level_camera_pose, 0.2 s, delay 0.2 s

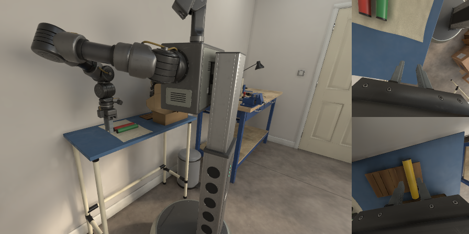R -154 349 1375, 0 100 1, 67 0 74, 33. L -340 346 804, 0 100 0, 73 0 -68, 32. Base. Camera 431, 1 31 95, 100 -3 0
R461587594500600501567500574033 L415586451500600500573500432032 B500500500

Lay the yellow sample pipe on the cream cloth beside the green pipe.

R461598594501600500568500574048
